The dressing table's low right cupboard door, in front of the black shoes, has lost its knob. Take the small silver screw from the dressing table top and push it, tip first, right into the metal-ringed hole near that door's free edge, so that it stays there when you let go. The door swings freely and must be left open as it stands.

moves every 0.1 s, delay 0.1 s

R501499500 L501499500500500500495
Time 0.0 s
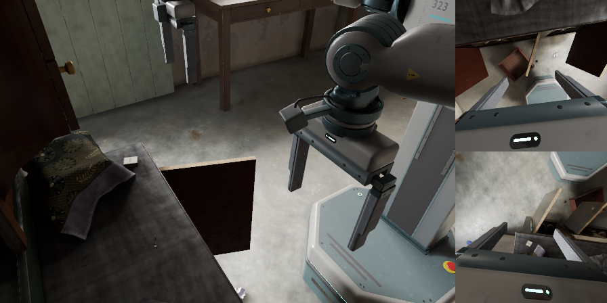C538 R469588444500600500551500414128e506533520 L538600335500600500449500586128e608526287

R501500498500502501500 L503500497500501501500
R501502494499506501494 L505500492499503503486
R500505487499514503500 L510501481497506508500
R499509478498523505494 L515502468496510512481
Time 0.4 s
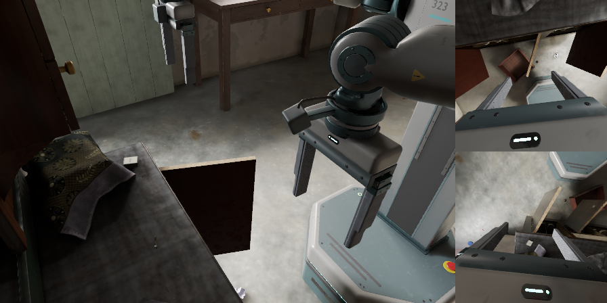C538 R469588443500600499547500412122e506533520 L539600334498600499451500587108e609526287

R498514470497532507500 L521503455494514517500
R498517463495539508494 L526504446493517520486
R497519459494544509500 L527504444492517521500e583516468
R497518458492546509494 L526503448492516520495
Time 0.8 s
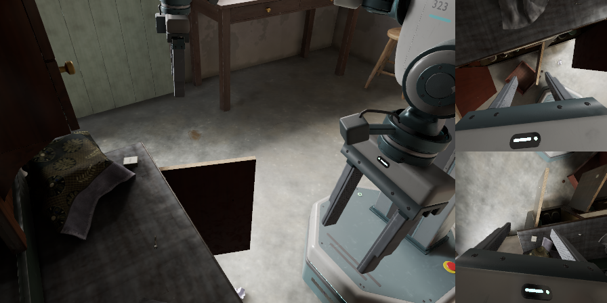C538 R468593433492600498513499401110e504534515 L545602319479598495466498594075e627529277

R497518458491546509500 L521501458494514517500
R496517458490546509494e491506469 L516500470495510512500
R496517458488546508500e491508466 L510500482497506507500
R495517458487546508494e492507466
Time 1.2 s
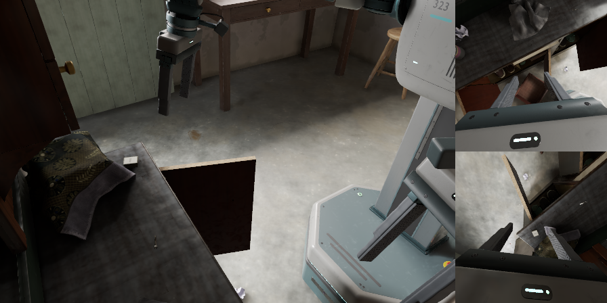C538 R467599419480598496461488409098e501537506 L552602306460591493480499598070e652534270

R496517459485545508500e493511468 L502500498499501501500
R496515459484545508494
R497515459483544508500
R496514458481544508494
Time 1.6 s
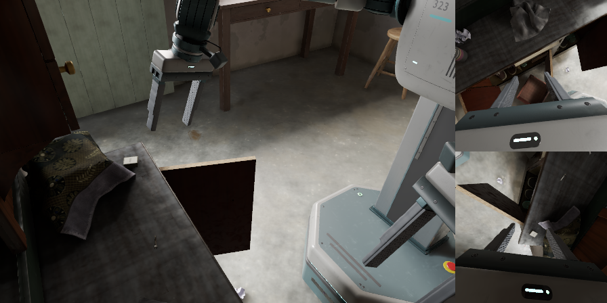C538 R465605405469595494423471443086e498539495 L553603305459591492482500598070e655535270

R496515458480543507500
R496515458479543507494 L500499500
R497517459478542507500
R497518459476541507494
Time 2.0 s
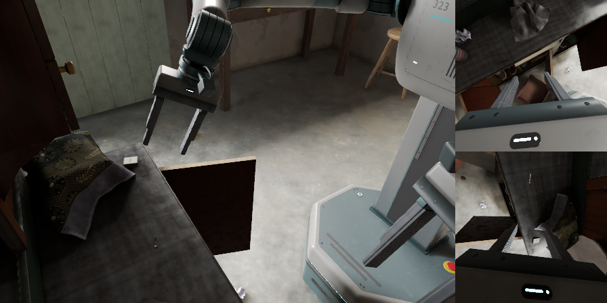C538 R464611391458590492410457493074e497546483 L553603304459591492482500598070e655535270

R496520459475541507500
R496521459474540506494
R496524459473539506500
R497526459471538506494
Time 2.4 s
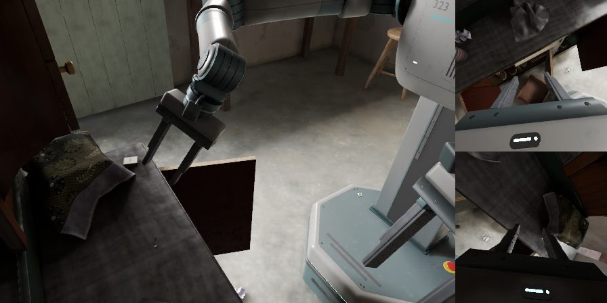C538 R462618377447584491423457546062e498555470 L553603304459591492482500598070e655535270

R497530459470538506500
R497532459469537506495
R497533461470534506500
R497531465472531505500e520539464
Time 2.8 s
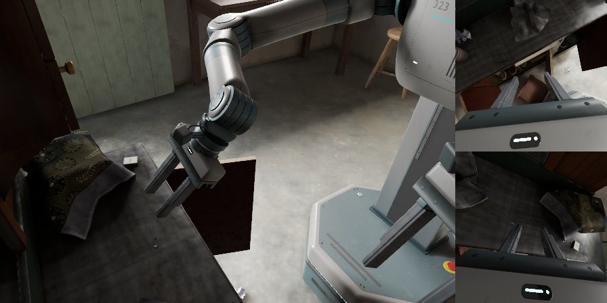C538 R461628363438577489454476585052e502569458 L553603304459591492482500598070e655535270

R498526472477525504500e517527470
R499518480483518503500e511511476
R499511489490510502500e506502485
R500504495495505502500
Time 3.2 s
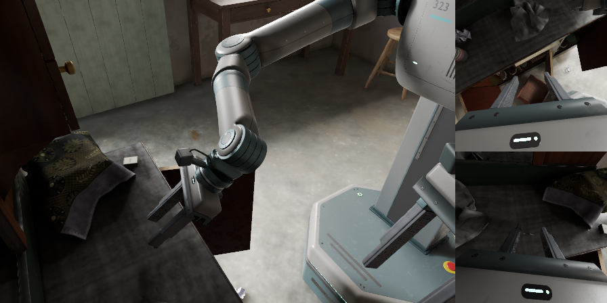C538 R460636354431572489481497598052e508579447 L553603304459591492482500598070e655535270

hold
hold
hold
hold
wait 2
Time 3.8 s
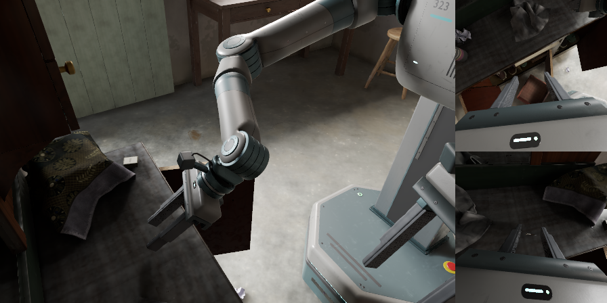C538 R460637353430571489484500599052e508579445 L553603304459591492482500598070e655535270

R500498502 L501498502
hold
hold
R501498502
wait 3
R500500501499498500500
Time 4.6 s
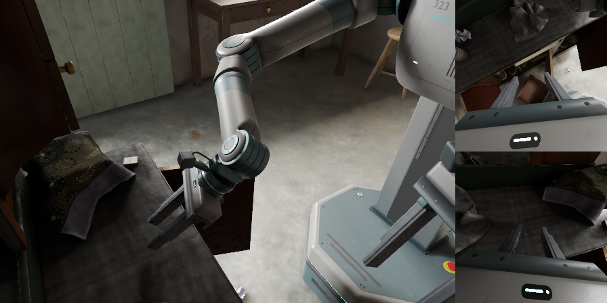C538 R460637353430571489484500599052e508579446 L553602304459591492482500598070e655535270

R500502501499496500500
R500505502499494500500
R500506502500493500500
R500506502500494500500
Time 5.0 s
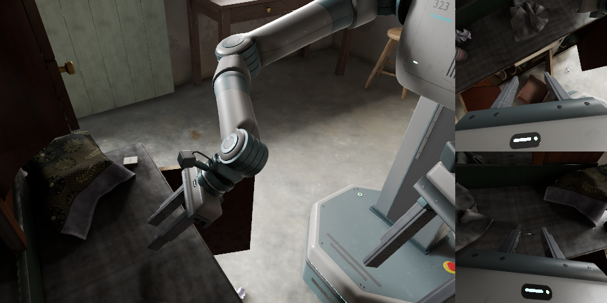C538 R460638353431571486480500598052e507579448 L553602304459591492482500598070e655535270

R500505501
R499505501
R498506501
R498506501
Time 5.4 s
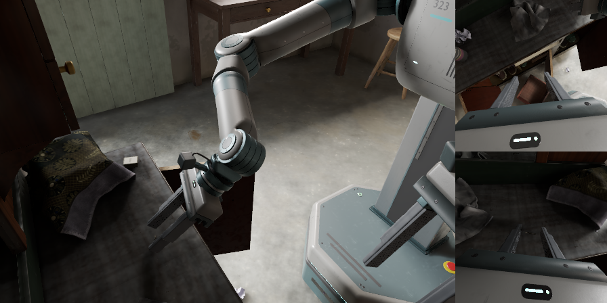C538 R460640353431571482475500597052e507580450 L553602304459591492482500598070e655535270

R498506501
R498505501
R498505502
R498505502
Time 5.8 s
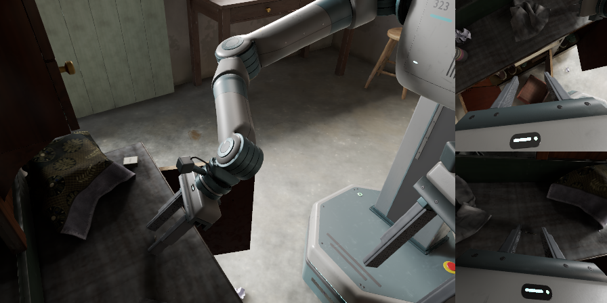C538 R459642353432571482475500597052e508581450 L553602304459591492482500598070e655535270

R498505501
R498506501
R500499501
hold
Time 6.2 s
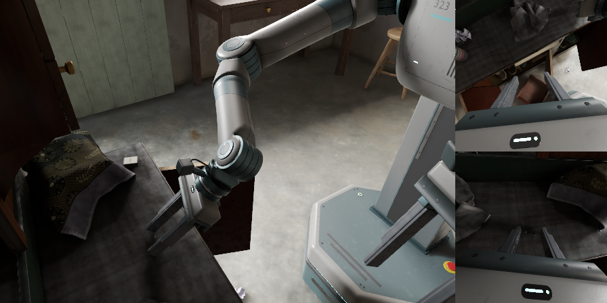C538 R459643353431570482475500597052e508582449 L553602305458591492482500598070e655535270

hold
hold
hold
hold
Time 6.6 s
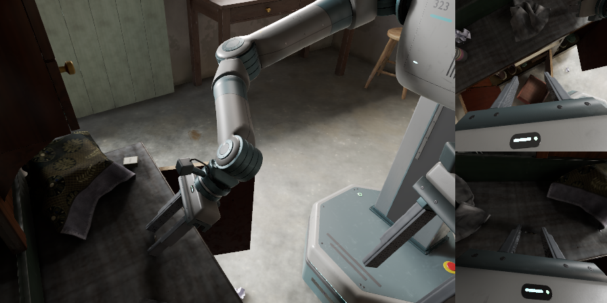C538 R459643353431571482475500597052e508582450 L553603304459591492482500598070e655535270

R500499501500500500487
hold
hold
hold
R501499501499500500492
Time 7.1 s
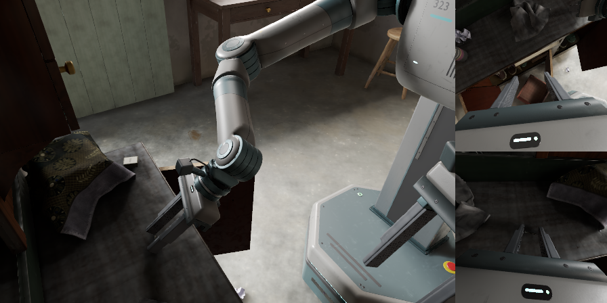C538 R459643354432571483475500597038e508582450 L553602304459591492482500598070e655535270

hold
hold
hold
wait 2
R500497501500497500500
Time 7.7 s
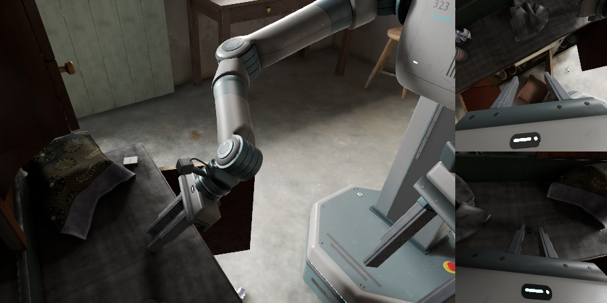C538 R459643353431571482475501597033e508582450 L553602304459591492482500598070e655535270

R500495501500493500500
R500492500500485500500
R500491499501476500500
R500492498501469500500
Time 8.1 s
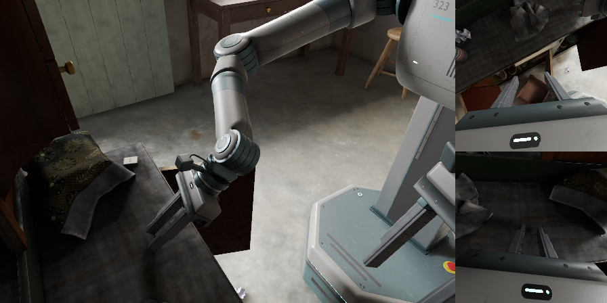C538 R459642353434571475465500594033e507581453 L553603304459591492482500598070e655535270

R501494498500464500500
R501496498500463500500e489482540
R502497498499462499500
R502498498500463499500
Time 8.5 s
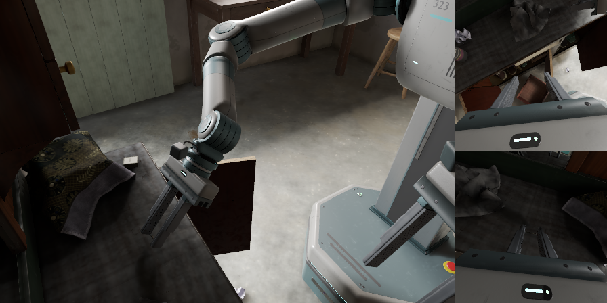C538 R459640352448571453432499573033e502577466 L553602305459591492482500598070e655535270

R502500499500464499500
R502500499499468500500
R501500500499473500500
R501501500499476500500
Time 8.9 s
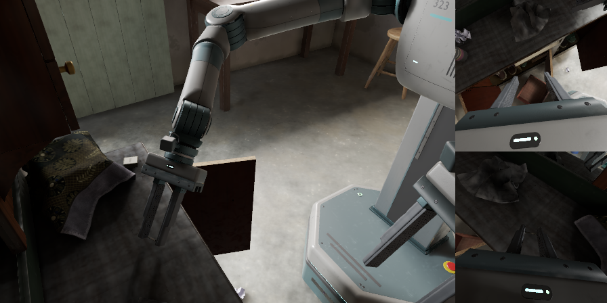C538 R460641352471572436409500541033e500569474 L553602304459591492482500598070e655535270

R500501500500478500500
R501503500500478500500
R502503499499479500500e507529493
R503504500499484500500
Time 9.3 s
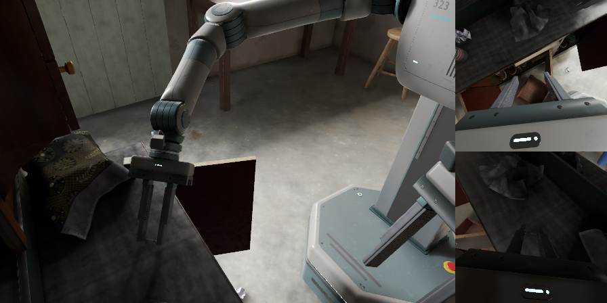C538 R459642351488572431401500517033e499567473 L553602305459591492482500598070e655535270

R503503500
hold
R502500501
hold
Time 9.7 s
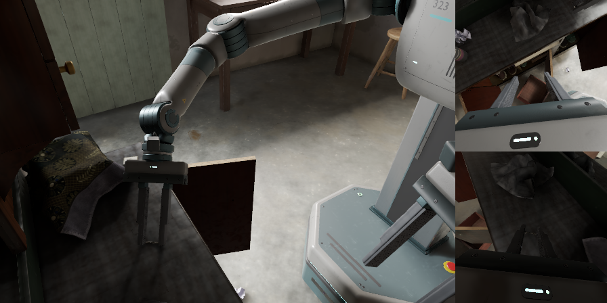C538 R460643351496571430400500506033e501573472 L553602305459591492482500598070e655535270

hold
R501499501500500500505
hold
R501499501500500500508
R501498501
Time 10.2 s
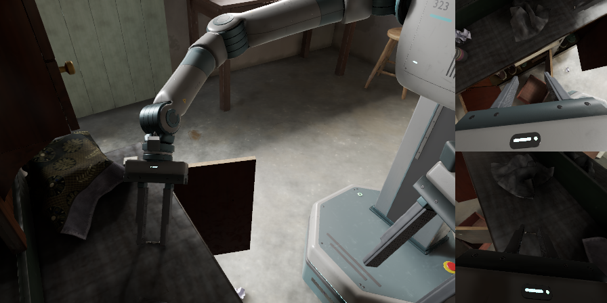C538 R460643351496571430400500506038e501573472 L553602304459591492482500598070e655535270

R501496501
R501492501500502500500
R500489500499506500500
R500490500499512500500
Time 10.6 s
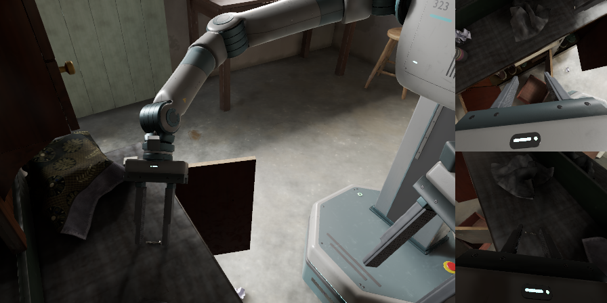C538 R460642351495571430400500507046e501573473 L553602304459591492482500598070e655535270

R500494501499517500503e496485503
R501497501499520501500e498491504
R501498502499522501497
R501498501497523501500
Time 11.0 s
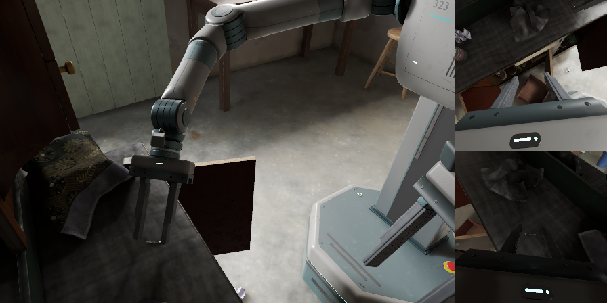C538 R460640351484571431403500523049e500568475 L553602305459591492482500598070e655535270

R501498501496525501500
R500498501495527502493
R500498501494531504500
R499497501494530505496
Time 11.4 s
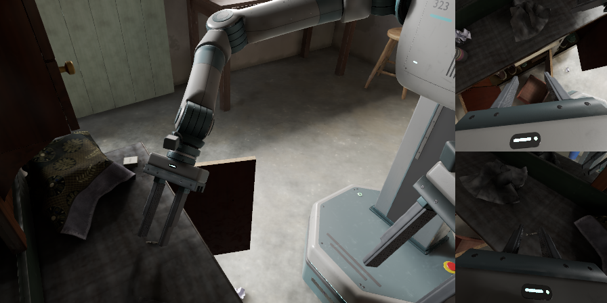C538 R460640352465568436412500548042e501573476 L553602305459591492482500598070e655535270

R499497502494524505500
R499497502496518504500
R499498502497513504500
R500498501497511503500
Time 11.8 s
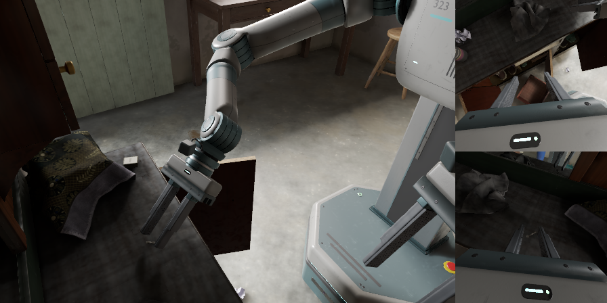C538 R460640352444563446430500571038e505585473 L553602304459591492482500598070e655535270

R503499499497510503500e502501486
R503499500497510503495e492474480
R503498500498511503500e484443468
R500499503498513504500e485434461
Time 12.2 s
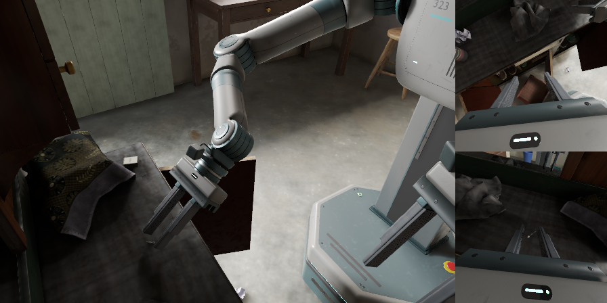C538 R460640352436559451439500579038e505586469 L553602305459591492482500598070e655535270

R498498504498514505500e493446456
R498499505497515505500e500464459
R499498504497516506496e506482459
R501498503496521508500e513498452
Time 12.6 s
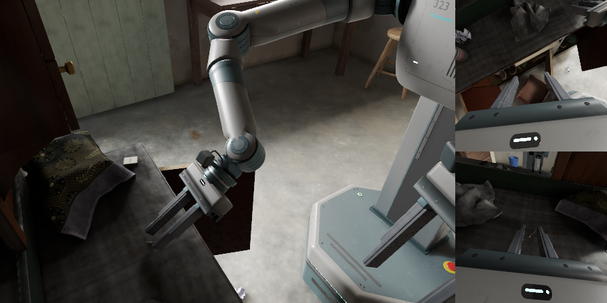C538 R460640352426554460452499587033e502567456 L553602304459591492482500598070e655535270

R502498503496527512500e522512441
R504499502496531515500e531513428
R505499502497532517497e539512423
R505498502498528515500e540513430
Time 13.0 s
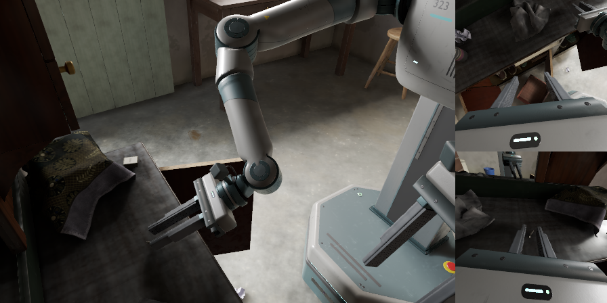C538 R460640353412543479477499597029e507568439 L553602304459591492482500598070e655535270

R505497502499522512500e536513445
R504498503500514508500e525511467
hold
hold
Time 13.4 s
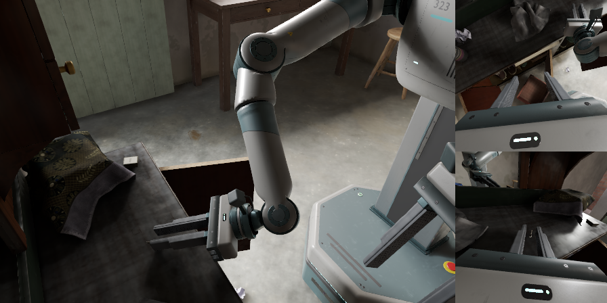C538 R461640353405530502502500600026e519571420 L553603304459591492482500598070e655535270

hold
hold
R501500501499502500500
R501502501499504500497
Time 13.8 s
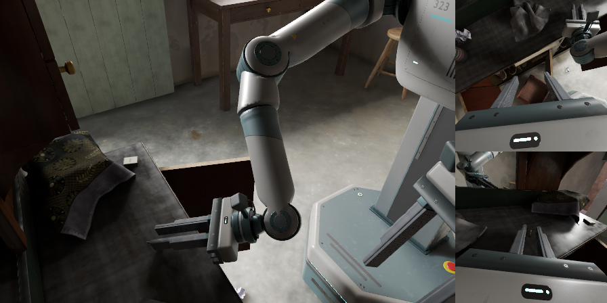C538 R462640353404527506506499600026e520571419 L553602304459591492482500598070e655535270

R501504501499505500500
R501506501500504500500
R501506502500503500497
R501504502
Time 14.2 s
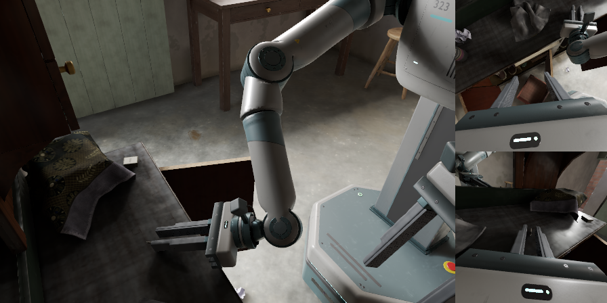C538 R462641353404527511511500599020e522574417 L553602304459591492482500598070e655535270

R501502501
hold
hold
R500499501500500500492
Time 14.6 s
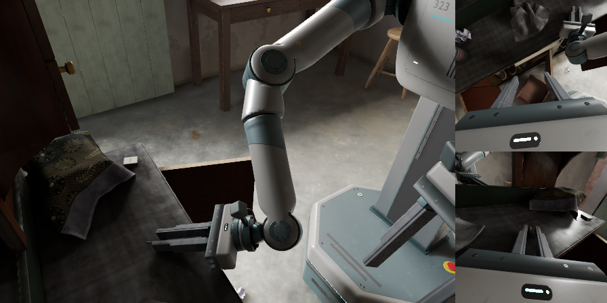C538 R462642353405527512512500599020e523575416 L553602304459591492482500598070e655535270

hold
R500499501500500499488
hold
hold
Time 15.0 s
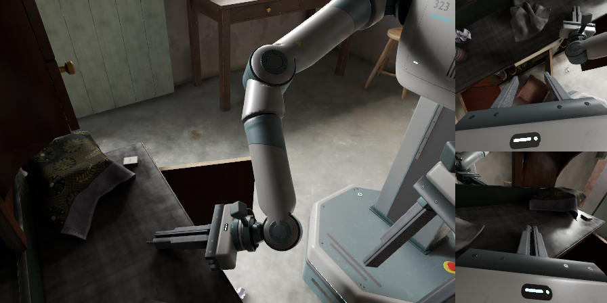C538 R462642353405528512512500599007e523575416 L553603304459591492482500598070e655535270

hold
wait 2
R502494501499497498500
R505488503499494495500 L500499502500500500497
R507479509500489491500 L498501506500501501500
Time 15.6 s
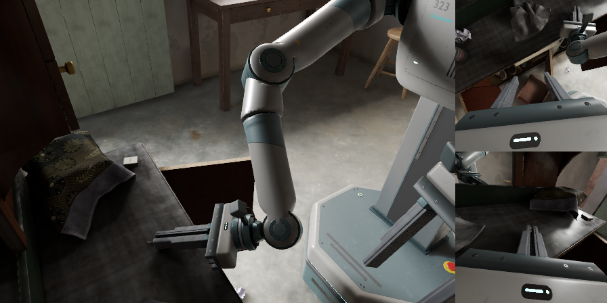C538 R462642353405528511512500599007e522574416 L553603304459591492482500598070e655535270

R510475519501484487500 L494505513500503502493
R512475532502478484500 L488511524501506503500
R515478543503474481500e454442583 L483516535502509505491
R517482553504471480500 L477523547503513507500
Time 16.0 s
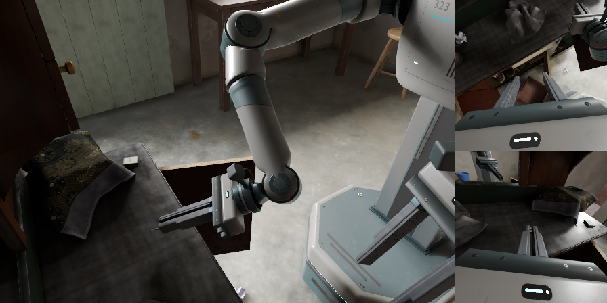C538 R465634359410542493491499600007e510561430 L550605309456590495486499599053e653536270

R519486561505469479500 L472528557504515509492
R520490567506468481500 L468532564504517509500e460527507
R520493571506467483500 L467533568504518510491e458530509
R520498574506467487500 L467534569504518510500e456533512
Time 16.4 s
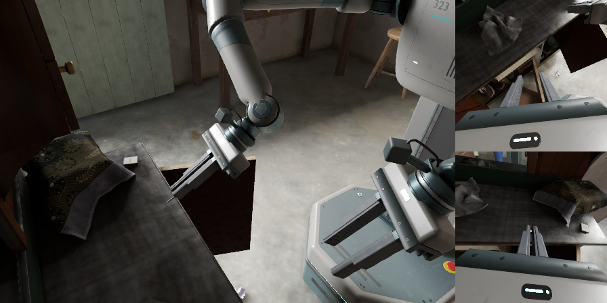C538 R470630376426560470461498592007e498544464 L542613324449586505501495600045e644543271

R520501577505467490500 L468534568504518510492e457535514
R520505577504468493500e523491617 L468534566504518510500e458538517
R519506577504469495500e532503615 L469532564504518510492e460538519
R518508574502470497500e540513607 L470531562504517510500e463540521
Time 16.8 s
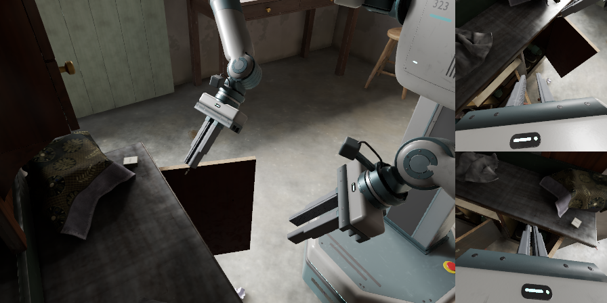C538 R477631404452571449427500569007e500535503 L530626349442579521525492597020e629554275

R518509571500471499500e544514595 L472530561504516510500e464538523
R517509561498475500500e541511574 L475526553504514509491
R513506542497483500500 L483518538503510506500
R509504525497490500500 L490510522502506504500
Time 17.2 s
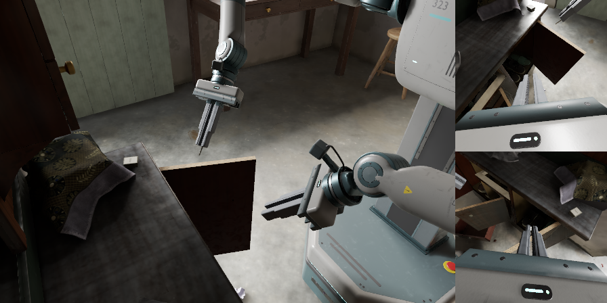C538 R482634426471572437410501543007e514539537 L520636369440572535542491590011e617566282

R506503513498494501500 L495506512501504503500
R505503510499496501500 L496504509
R504503509499497501500e505503507 L496504508500503502500
R504502510499497500500e505503506 L496504509
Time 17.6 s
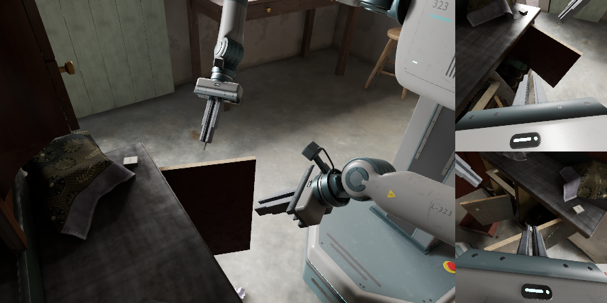C538 R484635432475570433407502536007e519539544 L518638374439569539547491588011e613570285

R505503510498497500500e505500507 L497504509501502501500
R505502510498496500500e504498505 L497504509501502501500
R505503509498496501500e503498504 L497503509501503502500
R505503509499496501500e504501505 L497504508
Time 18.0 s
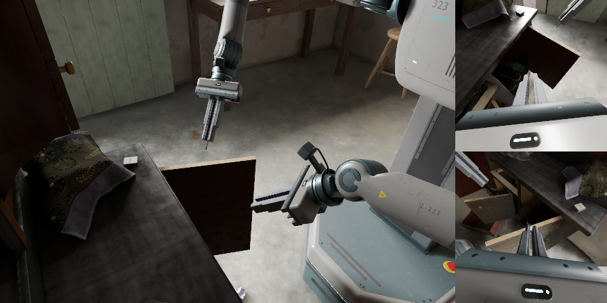C538 R485636435478568430405502532007e521540547 L516640377440568541549491587011e611572287

R506503509499496500500e505504506 L497504508501503502500
R506502509499497500500e507505509 L497504509
R505502509498497500500e506505507 L497503509501503502500
R505502509498496501500e507505506 L497504510500503501496
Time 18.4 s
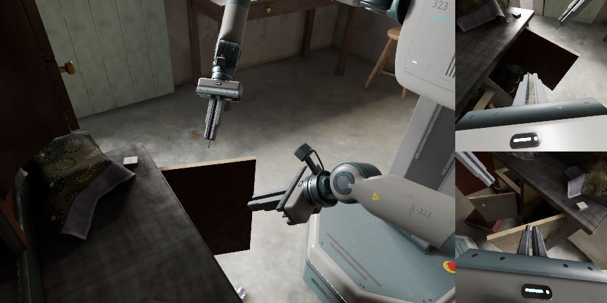C538 R487638438481567429404503528007e524541550 L515642379440567544552492585011e610573288

R504504510497496501500e508511511 L496504510500503502500
R506504511497496501500e515521516 L496505511501503502500e494504505
R508505512496495501500e519526519 L496506512501503502500e492508508
R509503514496495501500 L495506513501503502500
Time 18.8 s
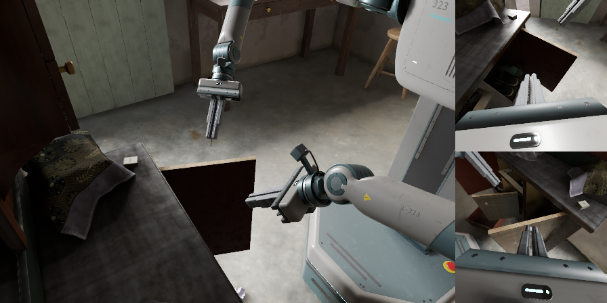C538 R487639441483565426403503525007e527544554 L514643382440566546555492583005e608575290

R508503514496495501500 L495506513501503502500
R508503514496495501500 L494506513501503502500
R508504513496495501500 L495506513501504502500
R508504514496495501500 L495507513501504502500
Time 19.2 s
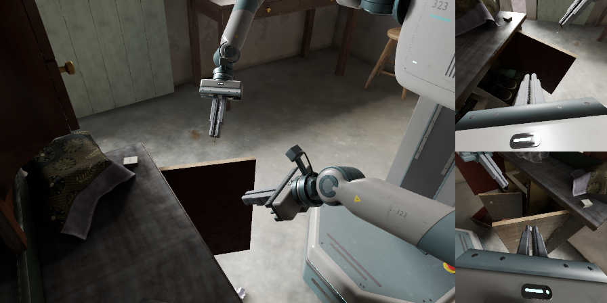C538 R490641447487562422402503519007e533551560 L511646387441564549558492581005e605577293

R508504514496495501500 L495507513501504502500
R508506515496494502500 L495508514501504503495
R509512517494492502500 L494512518501505503500
R512518520492491502500 L493517522501506504500
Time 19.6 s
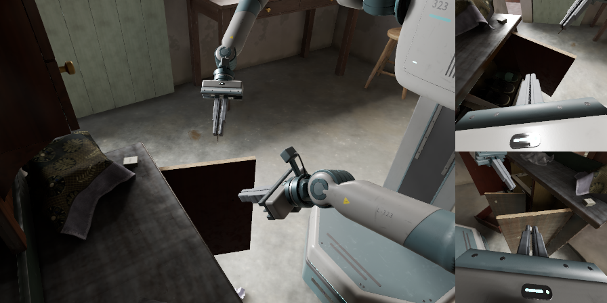C538 R492643451491558419401503513007e537554563 L509648392441562553563493578000e602579296

R512522523490490501500 L492521525501507504500
R512532520488489501500 L492527528502509505500
R510546515486488501500 L493534530502510506500
R508560507484488501500 L495541531503510506500
